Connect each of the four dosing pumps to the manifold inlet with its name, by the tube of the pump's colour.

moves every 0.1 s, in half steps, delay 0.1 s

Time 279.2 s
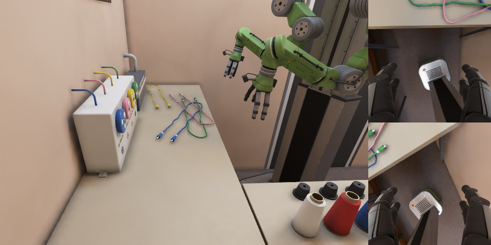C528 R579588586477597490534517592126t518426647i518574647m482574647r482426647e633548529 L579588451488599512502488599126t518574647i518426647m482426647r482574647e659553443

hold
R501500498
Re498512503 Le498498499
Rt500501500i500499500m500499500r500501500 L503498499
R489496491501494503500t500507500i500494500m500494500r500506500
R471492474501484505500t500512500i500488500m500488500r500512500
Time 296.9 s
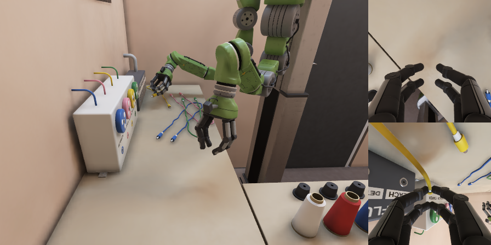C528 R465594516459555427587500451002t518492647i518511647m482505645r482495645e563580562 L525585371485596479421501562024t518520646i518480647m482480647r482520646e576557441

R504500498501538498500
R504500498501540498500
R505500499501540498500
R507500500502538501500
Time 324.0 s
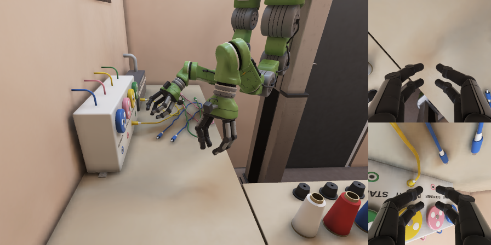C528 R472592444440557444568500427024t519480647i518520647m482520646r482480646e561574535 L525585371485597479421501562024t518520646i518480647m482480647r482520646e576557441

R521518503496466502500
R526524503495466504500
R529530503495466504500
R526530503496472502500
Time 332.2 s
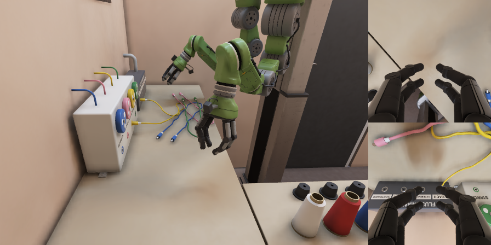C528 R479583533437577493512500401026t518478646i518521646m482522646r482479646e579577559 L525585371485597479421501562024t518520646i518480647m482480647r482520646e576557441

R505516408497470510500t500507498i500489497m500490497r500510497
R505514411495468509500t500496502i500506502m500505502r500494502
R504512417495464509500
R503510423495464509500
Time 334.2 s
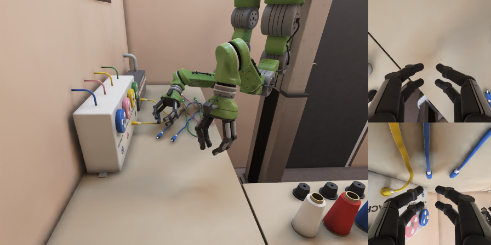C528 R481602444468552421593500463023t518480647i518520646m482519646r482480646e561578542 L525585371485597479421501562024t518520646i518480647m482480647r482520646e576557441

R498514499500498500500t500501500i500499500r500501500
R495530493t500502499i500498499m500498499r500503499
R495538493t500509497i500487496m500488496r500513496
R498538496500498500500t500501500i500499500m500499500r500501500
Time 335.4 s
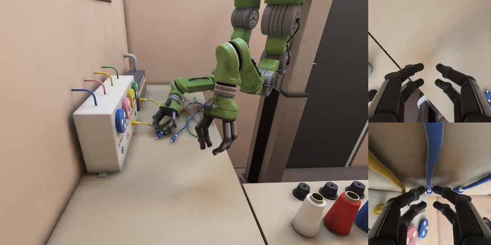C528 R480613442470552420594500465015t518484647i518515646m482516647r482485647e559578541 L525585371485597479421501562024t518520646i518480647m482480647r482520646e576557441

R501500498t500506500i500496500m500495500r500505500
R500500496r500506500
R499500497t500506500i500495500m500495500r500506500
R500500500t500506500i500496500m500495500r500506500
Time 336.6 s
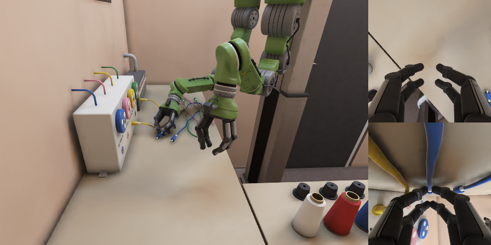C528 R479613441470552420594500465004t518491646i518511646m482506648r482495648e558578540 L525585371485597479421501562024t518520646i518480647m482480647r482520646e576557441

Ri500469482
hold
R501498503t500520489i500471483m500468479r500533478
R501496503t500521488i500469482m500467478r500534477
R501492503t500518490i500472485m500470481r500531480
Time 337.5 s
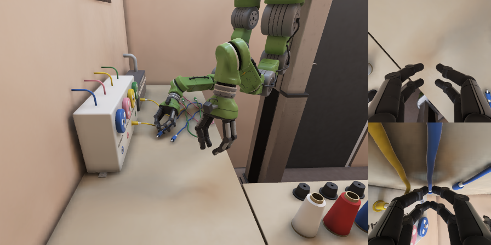C528 R479611441470552420594500465003t518492646i518511646m482506647r482495648e558578540 L525585371485597479421501562024t518520646i518480647m482480647r482520646e576557441

R502460501
R500458500
R501474503
hold
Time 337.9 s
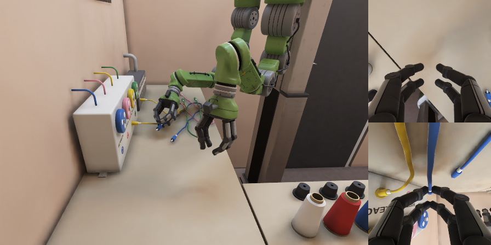C528 R479603441470552420594500465003t518492646i518511646m482506648r482495648e558576540 L525585371485597479421501562024t518520646i518480647m482480647r482520646e576557441

hold
R502498501
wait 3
R501474510500502500500
R500454521500506500500
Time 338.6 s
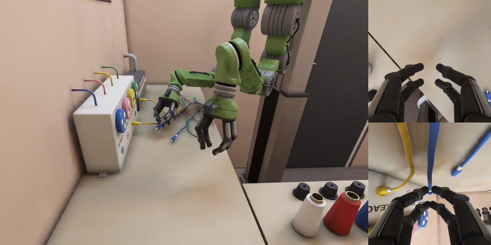C528 R479601441470552420594500465003t518492646i518511646m482506648r482495648e558576540 L525585371485597479421501562024t518520646i518480647m482480647r482520646e576557441

R496456551500516500500t500511495i500483493m500481490r500520490
R492472581503524499500t500510495i500485493m500482491r500519490
R489486600503528499500t500511495i500483493m500481490r500520490
R488496604500530500500t500513493i500480490m500477487r500523487
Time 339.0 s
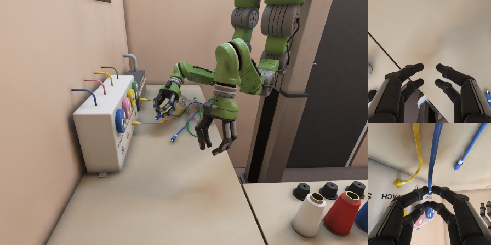C528 R478594451462553424589500455003t518492646i518511646m482506648r482495648e562578544 L525585371485597479421501562024t518520646i518480647m482480647r482520646e576557441

R487500606500532500500t500516492i500477488m500474485r500526484
R487500603503532499500t500518491i500474486m500472483r500529482
R487500603503532499500t500519489i500472484m500469480r500532479
R487500603501532498500t500521488i500469482m500466478r500534477e537512528
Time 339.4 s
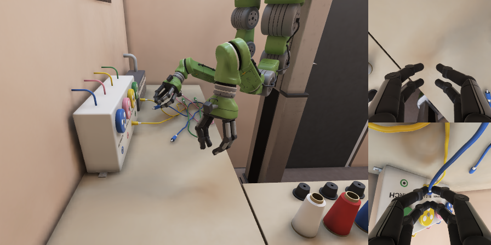C528 R475593471448554434579500438003t518492646i518511646m482506647r482496647e571580553 L525585371485597479421501562024t518520646i518480647m482480647r482520646e576557441

R488500604501532498500e534512524
R487502606501532498500m500467478
R486500605503532499500
R487500603503532499500
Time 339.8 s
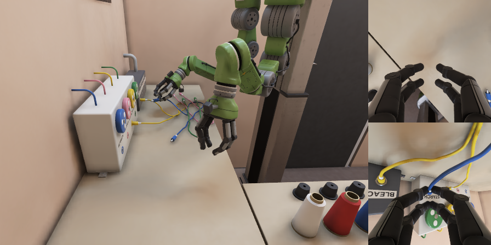C528 R471593497434555450560500420002t518492646i518511646m482505647r482496647e579582559 L525585371485597479421501562024t518520646i518480647m482480647r482520646e576557440

R487500603501532498500
R487502603501532498500
R487504603501532498500
R481508600501532498500
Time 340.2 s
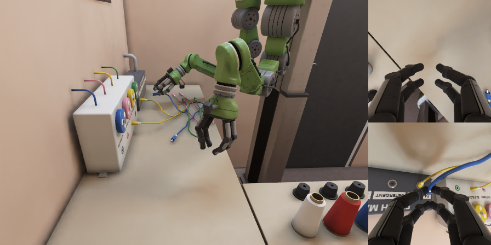C528 R468594519425557467540500408002t518492646i518511646m482505647r482496647e585582562 L525585371485597479421501562024t518520646i518480647m482480647r482520646e576557440

R473518583501534498500
R465532561501534498500
R465538533503528499500
R469534510502522501500
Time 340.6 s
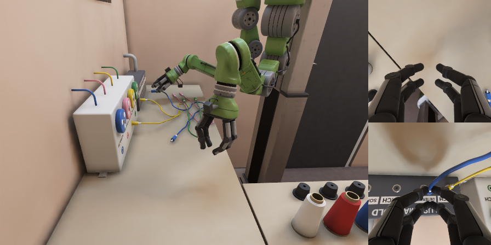C528 R462598538420558486516499401002t518492646i518511646m482505647r482496647e585582562 L525585371485597479421501562024t518520646i518480647m482480647r482520646e576557440

R482522499
hold
Rt500518490i500472485m500470481r500531480
Rt500512494i500481491m500479488r500522488
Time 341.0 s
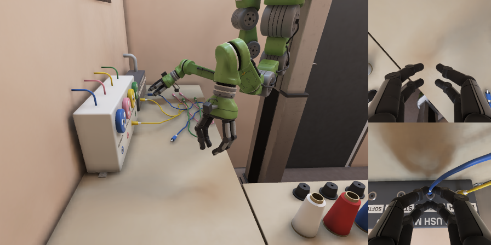C528 R457603539419558495507500400002t518492646i518511646m482505647r482496647e581583561 L525585371485597479421501562024t518520646i518480647m482480647r482520646e576557440

R501498503t500509496i500485494m500483491r500518491
R496498502499498502500
R493496500499494502500
R491496499501492503500
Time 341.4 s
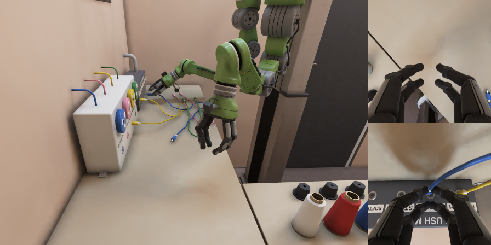C528 R457603539418558494507500400003t518491646i518511646m482506647r482496648e581583561 L525585371485597479421501562024t518520646i518480647m482480647r482520646e576557440

R491494499501492503500
R490496501
R490498501
R487500502
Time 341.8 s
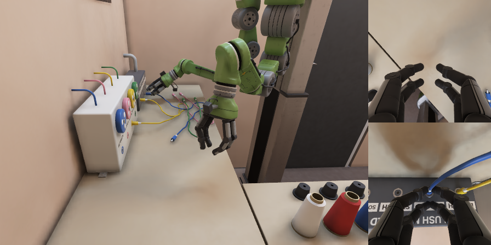C528 R454602539418557490512500401003t518491646i518511646m482506647r482496648e579583561 L525585371485597479421501562024t518520646i518480647m482480647r482520646e576557440

R486500501
R484500500
R481498501499500497500t500511495i500483493m500480490r500520490
R481496501t500513494i500480491m500477488r500523487
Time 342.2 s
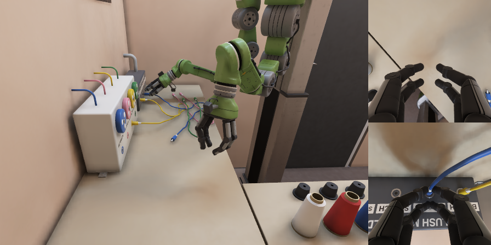C528 R452602538418557490512500401003t519492646i518511646m482506647r482496648e577583560 L525585371485597479421501562024t518520646i518480647m482480647r482520646e576557440

Rt499514493i500476488m500474485r500526485
Rt499516492i500473486m500472483r500529482
Rt499518491i500470484m500469481r500532480
Rt499520489i500468481m500466478r500534477
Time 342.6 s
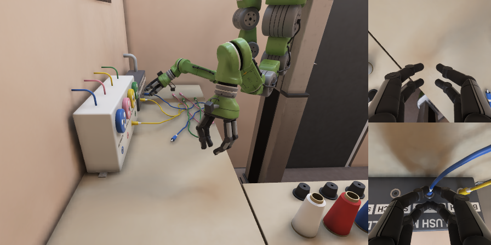C528 R451602538420559490512500401002t519493645i518512646m482506647r482496648e575582560 L525585371485597479421501562024t518520646i518480647m482480647r482520646e576557440

R488496500
R499496502
R510498503
R521500503
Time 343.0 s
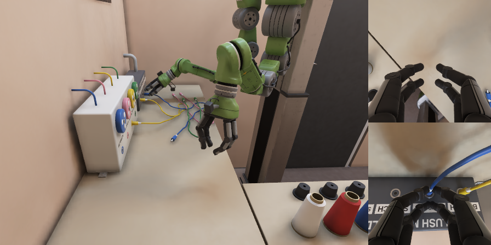C528 R451602538419558490512500401002t519494645i518512646m482506647r482496647e575582560 L525585371485597479421501562024t518520646i518480647m482480647r482520646e576557440

R530500504t499514493i500476488m500474485r500526484
R524496502t499508497i500484494m500482492r500518491
Ri500484493m500482491
hold
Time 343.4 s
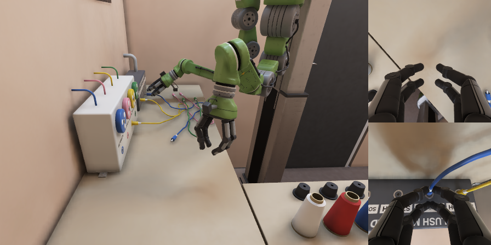C528 R455603539419558490512500401002t519493645i518512646m482506647r482496647e580583561 L524585371485597479421501562024t518520646i518480647m482480647r482520646e576557440

hold
hold
hold
hold
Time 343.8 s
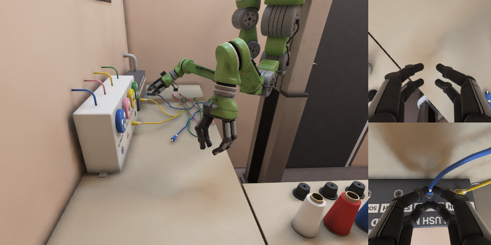C528 R456602539419558490512500401003t518492646i518512647m482506648r482496648e580583561 L525585371485597479421501562024t518520646i518480647m482480647r482520646e576557440

R502500501
R502500501
hold
hold
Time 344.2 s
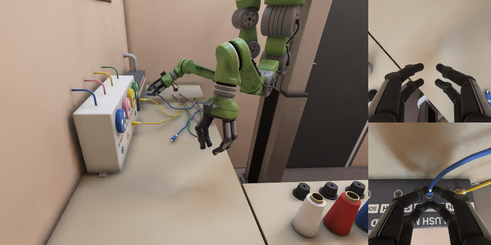C528 R456602539419558490512500401003t518492646i518512647m482506648r482496648e580583561 L525585371485597479421501562024t518520646i518480647m482480647r482520646e576557440

R496498502500496500500
R492498502501494498500
R490498501
R488498500
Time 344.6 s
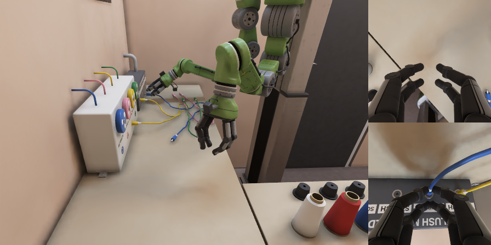C528 R455603539420558489514500401003t518492646i518512647m482506648r482496648e579583561 L525585371485597479421501562024t518520646i518480647m482480647r482520646e576557440

R488498500
R486498501
R484496500
R484496500
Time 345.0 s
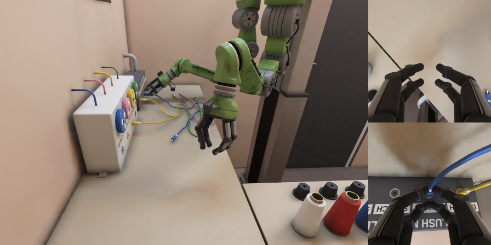C528 R451602538420558488515500401003t518492646i518512647m482506648r482496648e576582560 L525585371485597479421501562024t518520646i518480647m482480647r482520646e576557440

R488496500500500500500t500511495i500482492m500480490r500520489
R490496501t500513494i500479490m500477487r500523487
R495498501t500515493i500476488m500474485r500526485
Rt499517491i500473486m500471483r500529482
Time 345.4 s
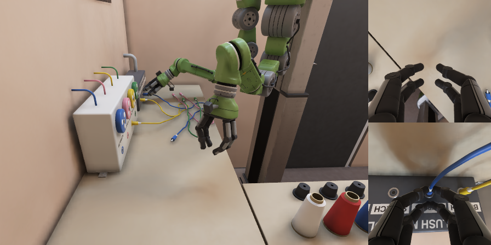C528 R450602538420559489515500401003t519493646i518512647m482506648r482496648e573582560 L525585371485597479421501562024t518520646i518480647m482480647r482520646e576557440

Rt499520489i500469482m500467479r500533478
R494498503t499520488i500468481m500466478r500534477
R489498503
R484496500
R479494500499500502500
R474494501
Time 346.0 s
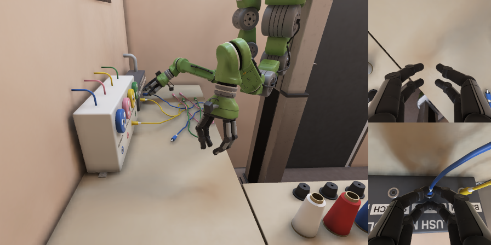C528 R449602538421560488515501401002t519494645i518512646m482506647r482496648e572582559 L525585371485597479421501562024t518520646i518480647m482480647r482520646e576557440

R467496504
R468500503
R467502502
R466502499
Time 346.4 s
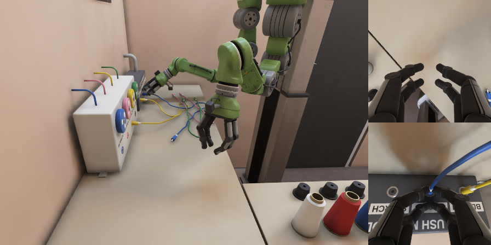C528 R448602538421560488515500401002t519494645i518512646m482506647r482497647e570581559 L526585371484597479421501562024t518520646i518480647m482480647r482520646e576557440

R467502497
hold
R470500499
R481500501
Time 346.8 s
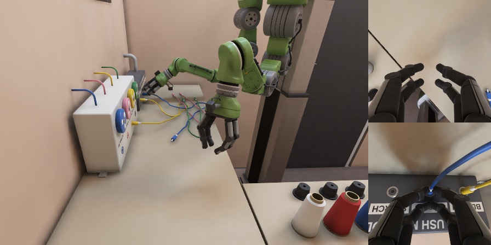C528 R448602538420559488515500401002t519494645i518512646m482506647r482497647e570581559 L526584372484597479421501562024t518520646i518480647m482480647r482520646e576557440

R492500502
R502500501
R508498502
R508498502
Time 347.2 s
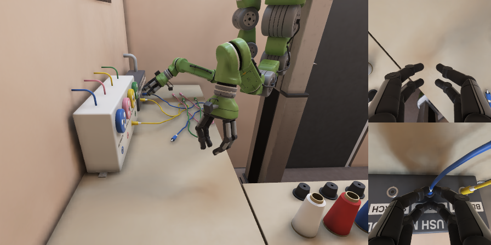C528 R448602538420559488515500401002t519494645i518512646m482506647r482497647e572582559 L525585371485597479421501562024t518520646i518480647m482480647r482520646e576557440

Rt500517491i500471484m500469481r500531481
Rt500511495i500480491m500478488r500522488
Rt500509496i500482492m500480490r500520490
Rt500510495i500481491m500479489r500521488
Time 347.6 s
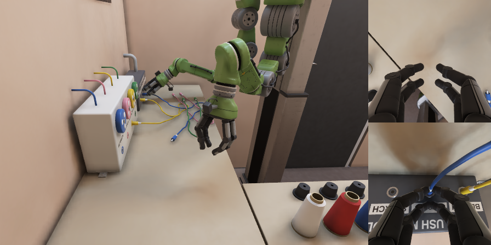C528 R448602538420559488515500401002t518493645i518512646m482506647r482496647e573582560 L525585371485597479421501562024t518520646i518480647m482480647r482520646e576557440

R503500502t500505497i500487494m500487493r500513492
R500500500t500495499i500499498m500502497r500497497
Rt500488501i500507500m500512499r500486499
R503498502t500488501i500509500m500513500r500485500
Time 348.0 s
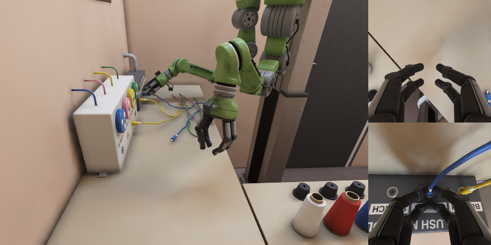C528 R448602538420559488515500401004t519492646i518512647m482506647r482495647e573582560 L525585371485597479421501562024t518520646i518480647m482480647r482520646e576557440

R505494503i500509501
R505486503i500504500
R505472503500500496500t500499500i500501500
R511460504501502491500t500501500
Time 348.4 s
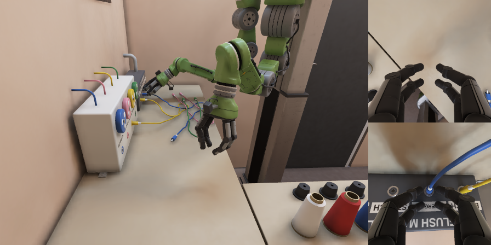C528 R449601538420559488515500401025t519480646i518520647m482519647r482481647e573582560 L525585371485597479421501562024t518520646i518480647m482480647r482520646e576557440

R527458506501512487500t500501500
R542466508501520487500
R550480510500528488500
R555494513500532488500
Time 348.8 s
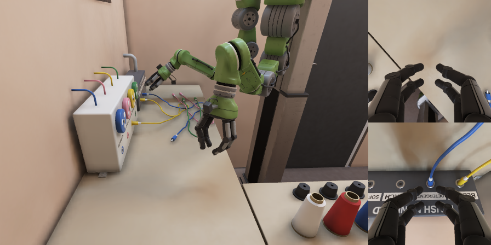C528 R454593539424565495507500400024t519480646i518520646m482519647r482480647e572580559 L525585371485597479421501562024t518520646i518480647m482480647r482520646e576557440

R555498513501534491500
R552500514501534491500
R549500515499534490500
R548500514498532492500
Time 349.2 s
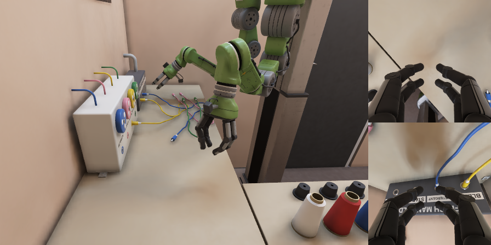C528 R464592542429570510486500401024t519480646i518520646m482519647r482480647e576579559 L525585371485597479421501562024t518520646i518480647m482480647r482520646e576557440

R540500511497526494500
R530500508499520495500e501502498
R516500505e497502498
R505500503e497502498
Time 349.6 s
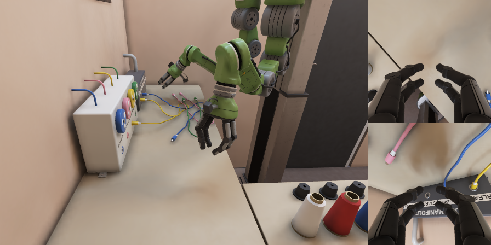C528 R474593545437574524464500407024t519480646i518520646m482519647r482480647e578578558 L525585371485597479421501562024t518520646i518480647m482480647r482520646e576557440

Re498500499
hold
R502498501500502500500
B500506500
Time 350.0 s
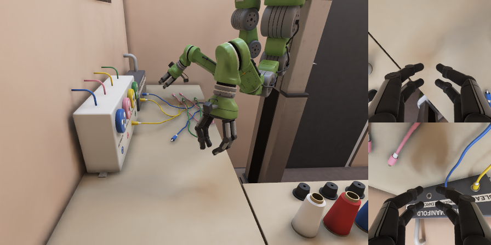C528 R474593545438574525463500407024t519480646i518520646m482519647r482480647e577578558 L525585371485597479421501562024t518520646i518480647m482480647r482520646e576557440

B500517500
B501529500
R503498490 B501539500
B500547500
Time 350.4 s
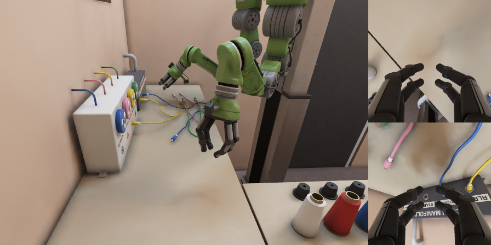C528 R475593538438574525462500407024t519480646i518520646m482519647r482480647e577578552 L525584364485596478421502562024t518520646i518480647m482480647r482520646e576557434

B500553500
B501555500
B501555500
B500552500
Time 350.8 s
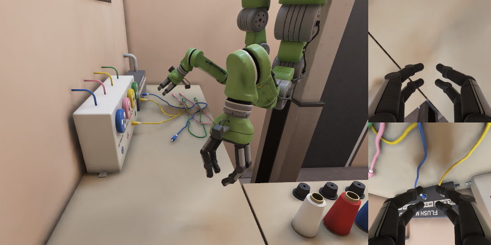C528 R477593513438574526462500407024t519480646i518520646m482519647r482480647e579578530 L527585340485597479421501562024t518520646i518480647m482480647r482520646e578557412

B500546500
B501538501
B501528501
B500517500
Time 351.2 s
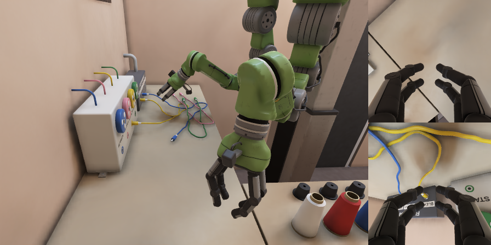C528 R478593494438574526462501407024t519480646i518520646m482519647r482480647e580578509 L528585320485597480421501562024t518520646i518480647m482480647r482520646e579557392

hold
hold
hold
hold
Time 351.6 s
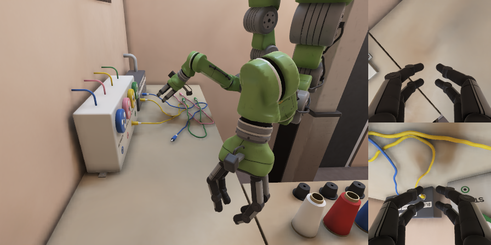C528 R478593492438574526462500407024t519480646i518520646m482519647r482480647e581578505 L528585318485597479421501562024t518520646i518480647m482480647r482520646e580557388

hold
hold
hold
hold
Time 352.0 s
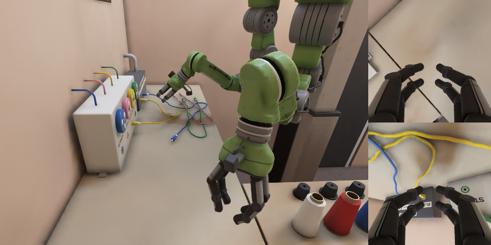C528 R478593492438574525462500407024t519480646i518520646m482519647r482480647e581578505 L529585318485597479421501562024t518520646i518480647m482480647r482520646e580557387

hold
R514500524501508503500
R524498542501518505500
R532498553501524505500
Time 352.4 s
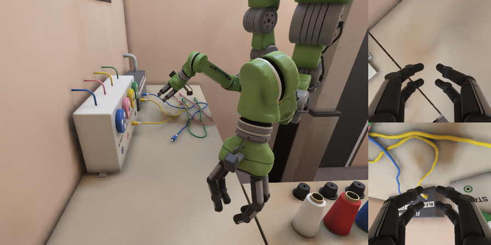C528 R480593495438573528458500409024t519480646i518520646m482519647r482480647e582578506 L528585318485597479421501562024t518520646i518480647m482480647r482520646e580557387

R534498557504530505500
R533500554504534505500
R529500549504536505500
R525500545504536505500
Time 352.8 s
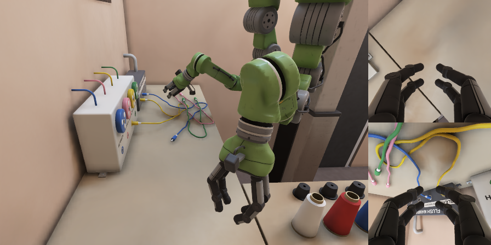C528 R486592507444570543439500421024t519480646i518520646m482519647r482480647e587579508 L529585318485597479421501562024t518520646i518480647m482480647r482520646e580557387

R524498542502536504500
R524498539503536502500
R524500539503536502500
R524502542505536503500
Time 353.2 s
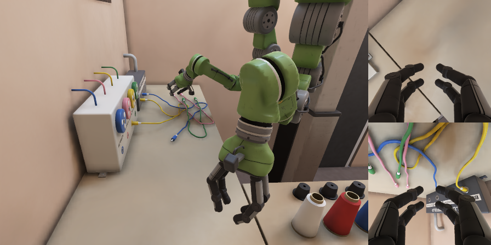C528 R491592515454568557422500437024t519480646i518520646m482519647r482480647e586578508 L528585318485597479421501562024t518520646i518480647m482480647r482520646e580557387

R526506543505536503500
R527512546503536502500
R528516548503534502500
R529526554506534501500
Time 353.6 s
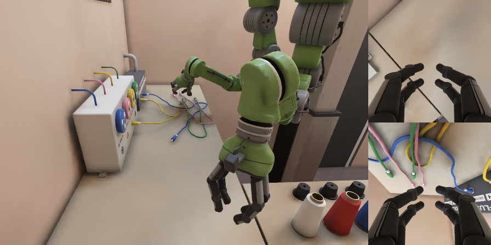C528 R497594526472565570407500463024t519480646i518520646m482519647r482480647e584578507 L529585318485597479421501562024t518520646i518480647m482480647r482520646e580557387

R531532555508532502500
R529532549506526501500
R524530539504520500500
R515516522502512501500
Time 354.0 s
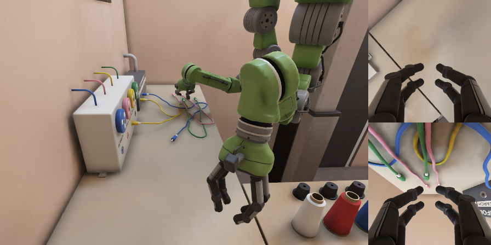C528 R504601536487561578401500484024t519480646i518520646m482519647r482480647e584579508 L529585318485597479421501562024t518520646i518480647m482480647r482520646e580557387

R505504507
R502500501
hold
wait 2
R501512510496496500500t500501500i500499500m500499500r500501500
